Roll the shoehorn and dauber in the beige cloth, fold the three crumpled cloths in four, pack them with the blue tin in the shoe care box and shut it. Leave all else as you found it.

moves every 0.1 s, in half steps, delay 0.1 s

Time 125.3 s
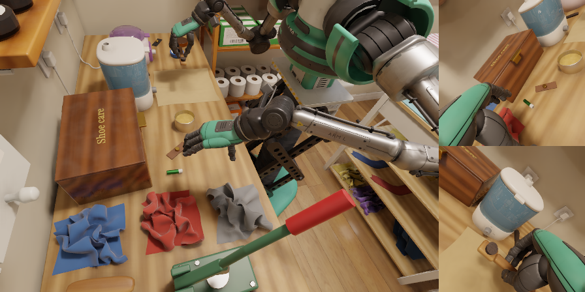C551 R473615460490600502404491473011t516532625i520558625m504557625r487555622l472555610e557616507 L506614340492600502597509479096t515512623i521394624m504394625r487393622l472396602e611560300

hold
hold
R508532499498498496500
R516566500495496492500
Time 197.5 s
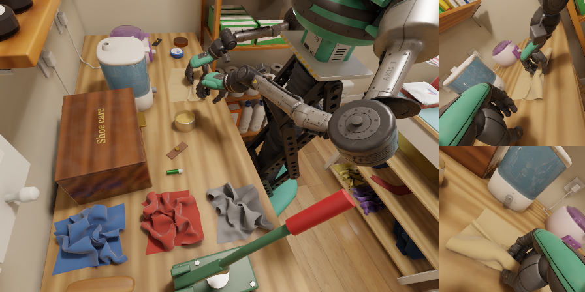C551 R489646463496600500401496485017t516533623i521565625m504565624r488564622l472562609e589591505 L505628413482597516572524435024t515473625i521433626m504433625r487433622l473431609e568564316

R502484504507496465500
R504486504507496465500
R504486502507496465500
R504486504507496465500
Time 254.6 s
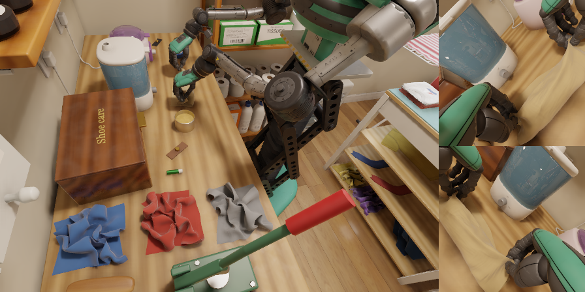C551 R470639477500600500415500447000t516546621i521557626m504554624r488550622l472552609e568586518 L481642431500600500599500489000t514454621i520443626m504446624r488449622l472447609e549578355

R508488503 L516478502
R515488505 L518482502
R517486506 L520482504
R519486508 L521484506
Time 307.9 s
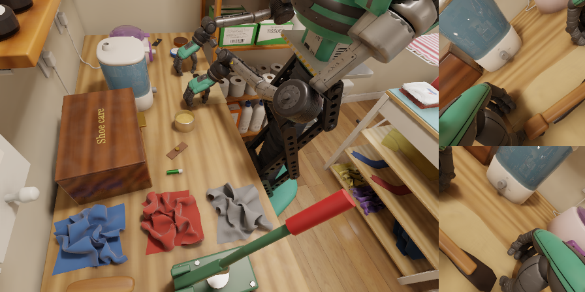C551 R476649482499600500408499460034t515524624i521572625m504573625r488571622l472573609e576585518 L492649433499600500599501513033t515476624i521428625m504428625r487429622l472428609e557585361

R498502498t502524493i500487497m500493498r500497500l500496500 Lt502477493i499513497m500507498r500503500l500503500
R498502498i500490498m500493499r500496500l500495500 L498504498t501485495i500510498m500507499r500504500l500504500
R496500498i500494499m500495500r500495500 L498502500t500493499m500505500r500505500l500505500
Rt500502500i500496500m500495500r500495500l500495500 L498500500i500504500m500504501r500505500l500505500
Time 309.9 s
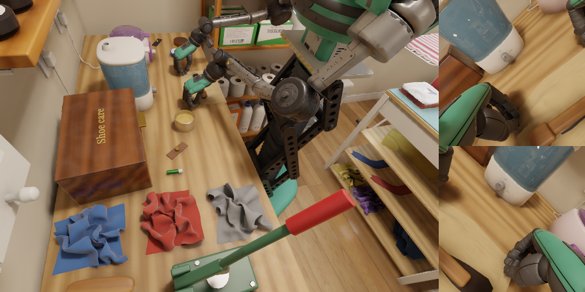C551 R472648481499600500408499460000t515541625i521553626m504553626r488550622l472552609e573586517 L488649432499600500599501513000t515458624i521446625m504446625r487450622l473448609e556585362

Rt500506500i500495499m500494500 Lt500497501m500504501
Ri500495499 L500506500t500496500i500505499m500505500
R500504502t501511496i500494498m500497498 Lt500495499i500504499m500501499
Rt502523492i499486495m501493497 Lt501488495i499508497m500503498
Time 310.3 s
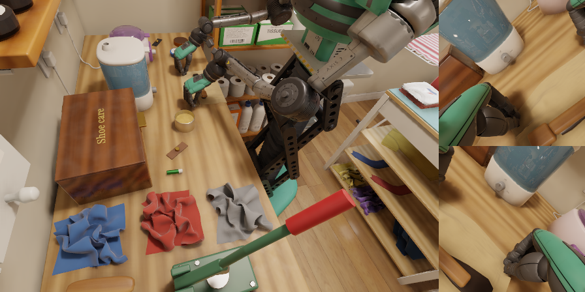C551 R472648481499600500408499460000t515542626i521552626m504548626r488547622l473548609e573586517 L488649432499600500599501513000t515457625i521448626m504450626r487453622l472451609e556585362

Rt503531486i498482492m501492495 Lt503478491i498513495m500505497
Rt503529487m501492496 Lt503474487i498516493m501507496
hold
Lm501507497
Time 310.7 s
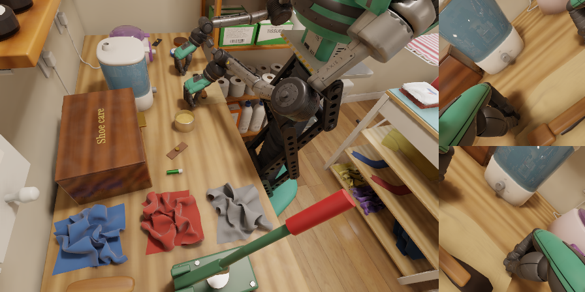C551 R472648481499600500409499460000t513547624i521551626m503547625r488547622l473548609e573586517 L488649432499600500599501513000t513454624i521449626m504450625r487453622l472451609e556585362

Lt504477489
Lt504477489
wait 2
R502498502t505525488l500501500 L504500502t504478490i498514494
R506492503500500500500t504513494i500492496m501500498r499507501l498507501 L508494501t503489494i499505497m500499498r499493501l498494501
R507486505t502489500i501511501m499515501r499517501l497518502 L508488501t502511500i500489500m500486500r499483501l498483502
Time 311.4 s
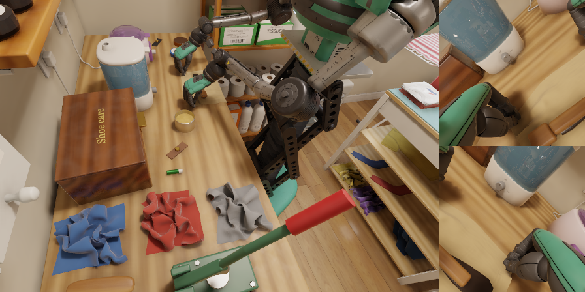C551 R473648481500600500408500460000t513547624i521552626m503547625r488547622l473549609e574586517 L489649432499600500599501513000t514453624i522449626m504450625r487453622l472451609e557585362

R508484503t502476501i500520500m500522501r500525500l499523501 L508484501t501525501i500481500m500475502r499475500l500476501
R508484503i500518500m499523501r500519500l501522499 L510482501t501527502i501480500m500480501r500482500
R508486503t500479500i500515499m501516499r501509499l502513498 L510484501t500520501i499485500m500488500r502491499l501491499
R508490503i500507499r500506499 L510490501m500496499r501494499l501493498
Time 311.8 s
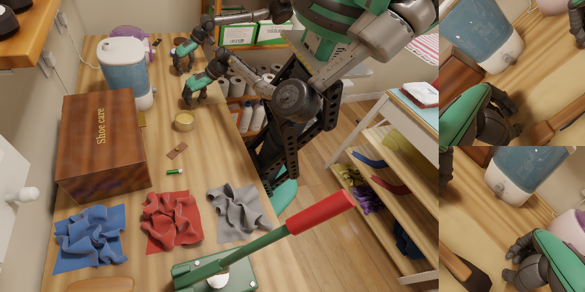C551 R474645482499600500409499460029t515526625i521570626m503570626r487571622l471574610e575585519 L490646432499600500599501513033t515476625i522429626m504427626r486429622l471428611e557585360

R508496503 L508496501l501495499
R508498503t500498500 L508500501
R509500505 L508500501
R509500505 L510500503
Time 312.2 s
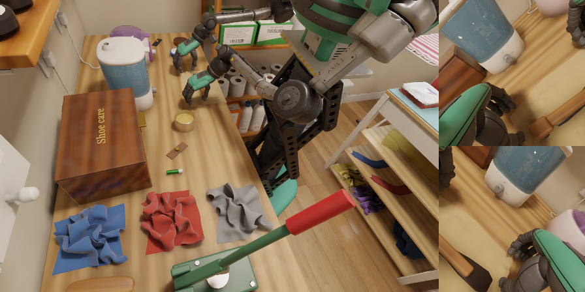C551 R476644482499600500409499460042t515518624i521575625m504576625r487576621l472577609e577584520 L492645432499600500599501513042t515482624i521425626m504425626r487425621l472422609e558585360

R508500503 L510502501
R506504501 L506506501
R502510500 L502512500
R500516500 L500514500
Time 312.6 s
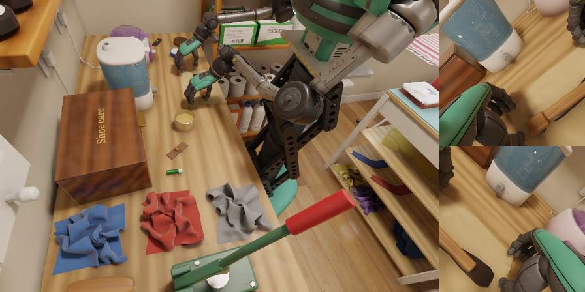C551 R477645483499600500409499460042t515518624i521575625m504576625r487576621l472577609e578584520 L494646433499600500599501513042t515482624i521425626m504425626r487425621l472422609e559586360

R500516500 L500514500
R502516500 L500514500
R500512500t500502500i500498500m500498500r500498500l500499500 L500514500t500498500i500502500m500501500r500501500l500502500e496498502
R500508500t500505499m500499500 L502510500m500502500
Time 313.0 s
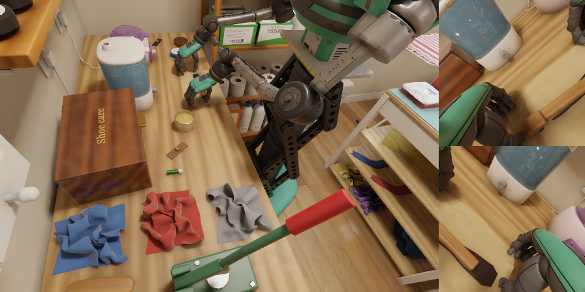C551 R478648483500600500409499460042t515518624i521575625m504576625r487576621l472577609e578585519 L494649433499600500599501513042t515482624i521425626m504425625r487425621l472422609e559586361

R502504500t500503500m500499500l500497500 Lt500496500i500503500m500503500r500503500
Rt500505499i500498499r500495500l500495500 L504506498t501494499i500503499m500501499r500506500l500506500
R504504502t501513498i500493499m500497500l500495500 L504506498498500500500t502485497i500508498m500503499r500506500l500506500
Rt502522494i499488498m500494499 Lt502477494i500512497m500506498r500505500l500505500
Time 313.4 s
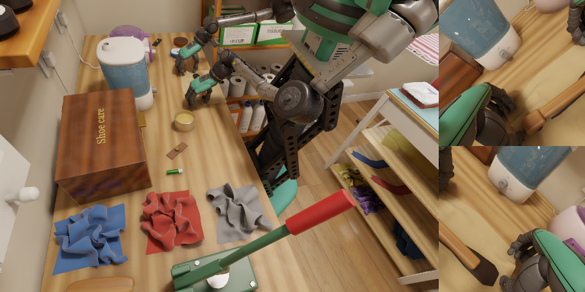C551 R478649483499600500409499460036t515522624i521573625m504575625r487572622l472573609e578585519 L494649433499600501599501513036t515479624i521429625m504427625r487429622l472427609e559586360

R504502504t502523494i499488498m500493499r500498500l500498500 L502504500t502477494i500512498m500506499
Rt501516495i499490498m500493499r500496500l500496500 Lt501484495i500509498m500506499r500503500l500503500
Ri500493498m500494499r500495500l500495500 L504502502t501491498i500507499m500505500r500504500l500505500
R502500502t500503500m500495500r500494500l500494500 L504502500t500497500m500505500r500505500l500506500
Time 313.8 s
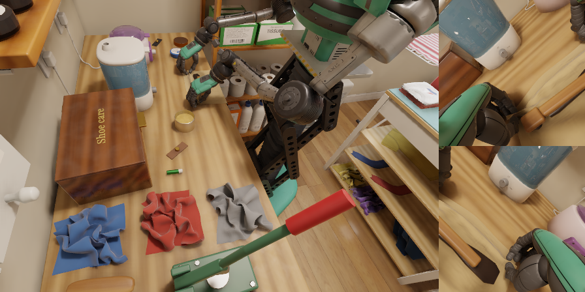C551 R478649483499600500409499460002t517546618i520560623m504566624r487567621l472569609e579584519 L494650433499600500599501513002t517455618i521441623m504434623r487433621l472431609e559586361

R504500502t500501501i500496500r500495500l500495500 L506500499r500505500l500505500
Rm500498500 Lt500499500r500504500l500504500
R502500500i500495499m500497500r500497500l501497500 L504502500t500501501i500504499m500501500r500504500l500503500
R502500502i500495499r500497500l501497500 Li500504500m500501501l500503500
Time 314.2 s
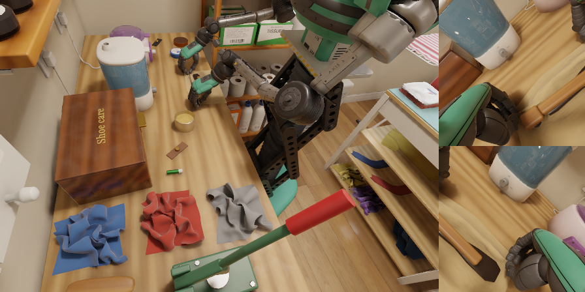C551 R479649484499600500409499460000t517545620i520559624m504562624r487562621l472564609e579584520 L495650433499600500599501513000t516455619i521441623m504439623r487439622l472437609e559586360

R504500502t500503500i500495499 L504502500t500498500i500505499m500502500
Rt500504499i500494499m500498500r500498500l500498500 L504502500t501493498i500507499m500503500r500501500
R504500502t501507498i500492498m500497500r500498500l500498500 L504502502t501490496i499508497m500504499r500502500l500502500
Rt501509496i500491497m500496499r500498500l500498500 L504504502t501489496i499509497m500504499
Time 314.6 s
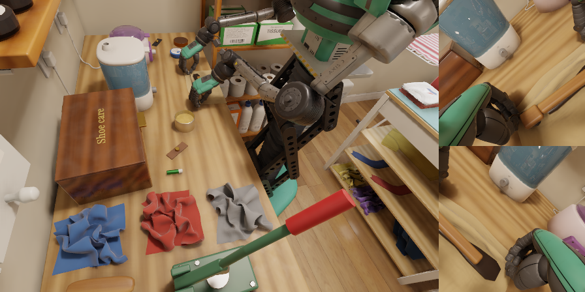C551 R479649484499600500409499460000t516545620i521559624m504559624r487559622l473560609e580584520 L496650433499600500599501513000t516456620i521442624m504441623r487442622l472440609e559586360

R502502502t501511495i499490496r500497500l500498500 L504504502t501488495i499510496m500504499r500503500l500502500
R502502502t501512495i499489496m500497499l500498500 L504504500i500511496l500502500
R504502502 L504504500t502488494i500512496
Rt502513494i500488496m501497499 L506504499m500503499r500501500
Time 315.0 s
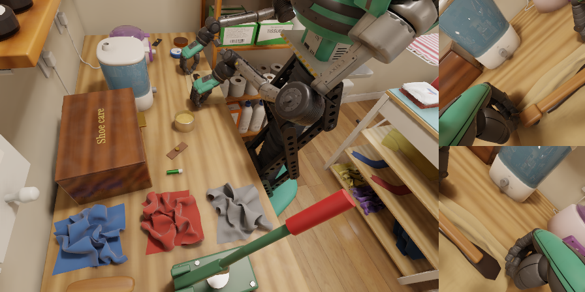C551 R480649484499600499409499460000t516546620i521558625m504557623r487556622l473558609e580584520 L496650433499600500599501513000t516454620i521442624m504444623r487445622l472442609e560586360

R502502502r500499500l500499500 Lt502488495l500501500
R502502502 Lt502488495i498513496r500501500
Rm500497499l500499500 Lt502487495l500501500
Rt502513494i498488496r500499500l500499500 Lm500503499r500501500l500501500
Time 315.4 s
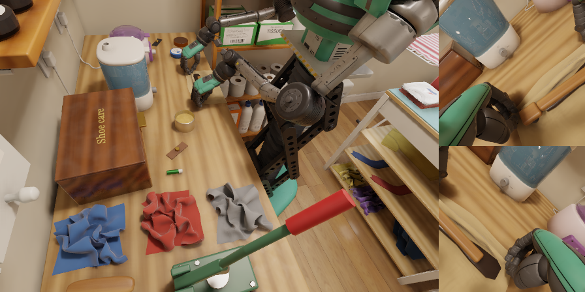C551 R481649484499600499409499460000t516546620i522558625m505556623r487555622l473557609e581583520 L497649433499600500599501513000t515454620i521442625m504444623r487446622l472444609e560587360

Li499514495r500502500l500502500
R500502500500500500500t502514494m500497499l500499500 Lt503486494m500504499
Ri499487495r500499500 Li500515495
Rm500496499l500499500
Rt502515493 Lt503485493r500501500l500501500
Rl500499500 Lt502484493i498515494m501504499
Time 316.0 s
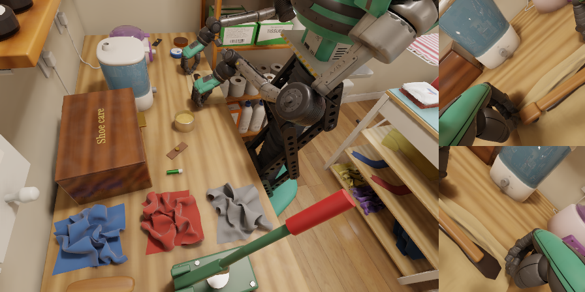C551 R481649484499600499409499460000t516546621i521558625m504556624r487553622l473555609e581583520 L497649433499600500599501513000t516455621i522442626m504446624r487448622l472446609e560587360

Rr500499500
R496502500i499486495 L498506500
R490500499 L492504497m500504498r500501500
R486500497 L487502495
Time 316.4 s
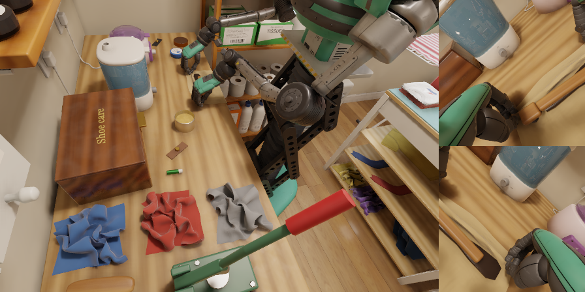C551 R480649484499600499409499460000t515546621i521557625m504555624r487552622l473555609e580584520 L497649433499600500599501513000t515454621i521442626m504446624r487449622l472446609e560587360

R482498496 L483500494
R479498494m500496499l500499500 L479500494
R475498492 L475500490l500501500
R471498493t502516493 L471500491
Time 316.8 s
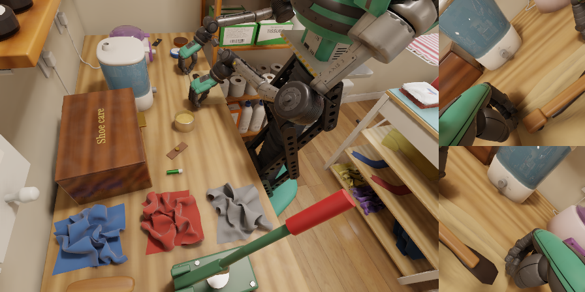C551 R476649483499600499409499460000t515546621i521557625m504555624r487552622l473554609e577585519 L493649432499600500599501513000t515454621i520442626m504446624r487449622l472447609e558586360

R469498491m501496498r500499500 L469498489
R469500491 L467498489
R469500491i499485495m501495498 L469500489i500516494
R469498493 L471500491
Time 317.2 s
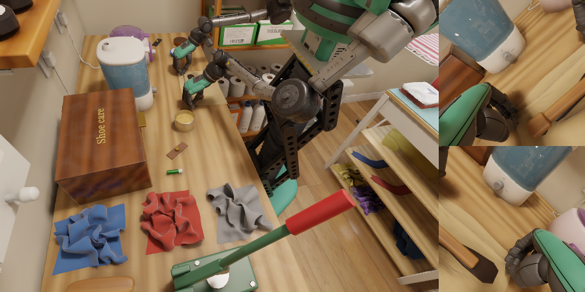C551 R470648481499600499409499460000t516546621i521557626m504555624r487551622l473554609e571586517 L487649430499600500599501513000t515454621i521442626m504446624r487449622l472447609e556585361

R469498491t502517492i499485494 L471498491i499516494e484490502
R471498491r500499500l500499500 L469498491e484488502
R469500491 L469500491e486490503
R469500491 L469500491e488492503
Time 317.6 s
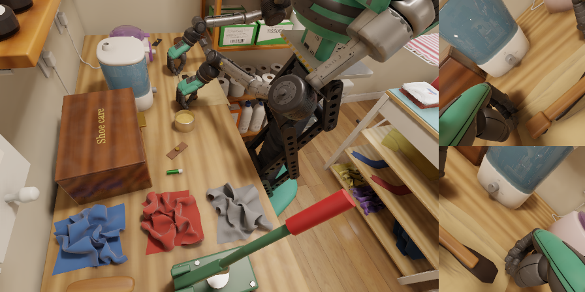C551 R464648480499600499409499460000t516546622i521557626m504555625r487551622l473553609e565587515 L481649428499600500599501513000t515454621i521442626m504446624r487449622l472447609e553583362

R469500491 L471500489e488492503
R471498491 L471498489
R471498491 L471498489
R471500493 L469498491
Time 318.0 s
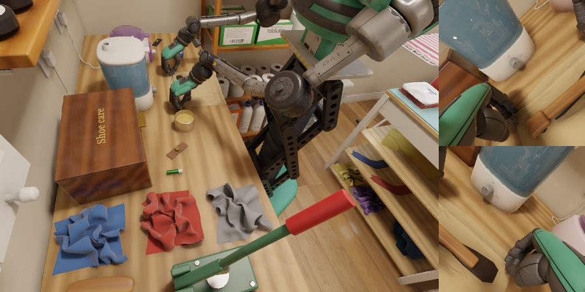C551 R458648478499600499408499460000t516546622i521557626m504555625r487550622l473553609e560588512 L475649426499600499599501513000t515454621i521442626m504446624r487449622l472447609e551581363

R469498493 L471500491
R469498491 L471500491
R469498491 L471500489
R477500492 L475498492
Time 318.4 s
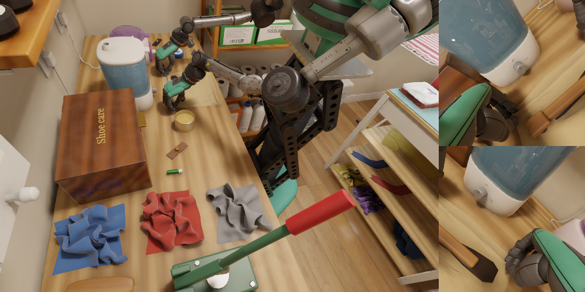C551 R452648476499600499409499460000t516546622i521557626m504555625r487550622l473553609e554588510 L469649424499600499599501513000t515454621i521442626m504446624r487449622l472447609e548579365

R488498497 L487498495
hold
hold
hold
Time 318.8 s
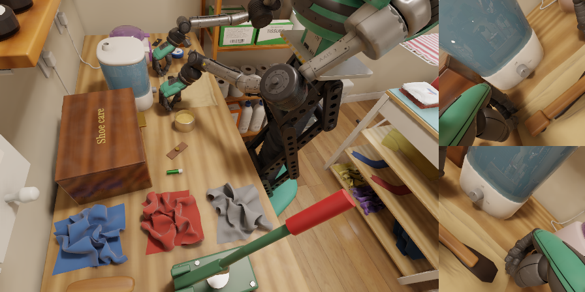C551 R450648475499600499408499460000t516546622i521557626m504555625r487550622l473553609e552588509 L467649424499600500599501513000t515454621i521442626m504446624r487449622l472447609e548579365

hold
hold
R502496502 L502494500
R504490502 L504488500
R504488504 L506484499
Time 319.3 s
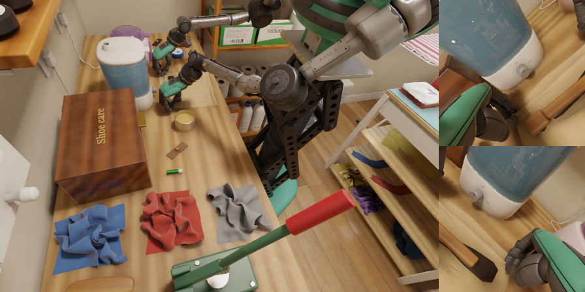C551 R450648476499600499408499460000t516546622i521557626m504555625r487550622l473553609e553588509 L467648424499600500599501513000t515454621i521442626m504446624r487449622l472447609e548579365

R504488504 L506484499
R506488503 L508486501
R510486503 L510486501
R513486505 L512488501
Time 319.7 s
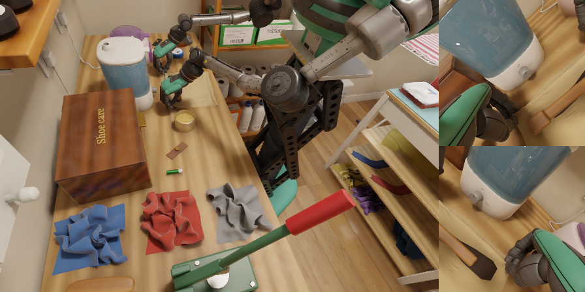C551 R452645476499600499408499460000t516546622i521557626m504555625r487550622l473553609e554588511 L468645424499600500599501513000t515454621i521442626m504446624r487449622l472447609e548579363

R513486505 L514488503
R515490507 L516490504
R517490506e516502504 L518490504
R519494506 L518492504
